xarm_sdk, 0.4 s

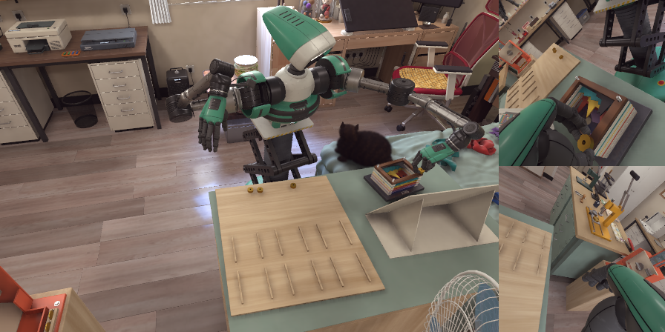R 327 -449 309, 0 0 -100, 76 -65 0, 96, tips 15 -12 123, 21 106 124, 4 106 125, -13 107 122, -28 104 102. L 588 295 102, 1 0 -100, 44 90 0, 17, tips 15 -31 124, 23 -63 125, 6 -63 125, -10 -42 56, -22 -42 51. Base. Camera 1133 -711 925, -68 32 -66, 42 91 0
right.set_servo_cartesian([326.6, -448.7, 309.2, -179.9, -0.1, 49.4])
right.set_gripper_position(850)
right.move_thumb(15.0, -12.1, 123.1)
right.move_index(21.1, 105.7, 124.2)
right.move_middle(4.0, 106.3, 125.3)
right.move_ring(-12.5, 106.7, 121.6)
right.move_little(-28.1, 104.4, 102.2)
left.set_servo_cartesian([588.5, 295.5, 101.8, 179.8, 0.5, 154.2])
left.set_gripper_position(154)
left.move_thumb(15.4, -30.6, 123.9)
left.move_index(23.3, -63.1, 125.0)
left.move_middle(6.1, -62.9, 125.0)
left.move_ring(-10.4, -42.2, 55.9)
left.move_little(-22.0, -41.9, 50.9)
base.move(0.0, 0.0, 0.0)

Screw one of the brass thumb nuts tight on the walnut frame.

right.set_servo_cartesian([326.9, -449.2, 308.8, -179.9, -0.1, 49.4])
right.move_thumb(14.9, -12.0, 123.1)
right.move_middle(3.9, 106.3, 125.3)
left.set_servo_cartesian([588.8, 295.2, 103.4, 179.8, 0.1, 172.1])
left.set_gripper_position(178)
left.move_thumb(15.4, -29.5, 123.9)
left.move_index(23.7, -65.2, 125.0)
left.move_middle(6.1, -63.9, 125.0)
left.move_ring(-10.4, -41.4, 55.8)
left.move_little(-21.6, -41.9, 50.7)
base.move(0.1, 0.0, 0.0)
